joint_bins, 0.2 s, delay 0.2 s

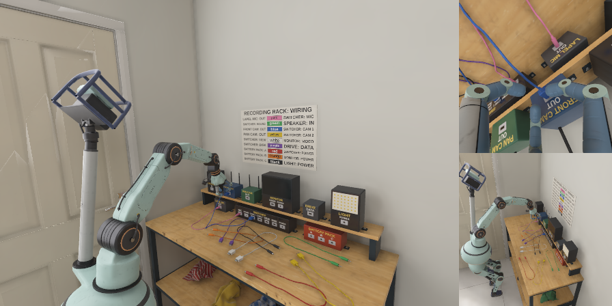R joints -13 30 72 -7 46 -3, 652 135 162, 39 3 -92, 87 32 38, 34, tips 0 -25 133, 22 13 132, -22 12 133. Torso joints 233. Base. Camera -336 -857 628, 72 67 -15, 68 -73 -5

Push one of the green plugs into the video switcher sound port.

122 119 135 124 130 135 62 128 128 128 128 128 128 128 128 128 128 128 128 128
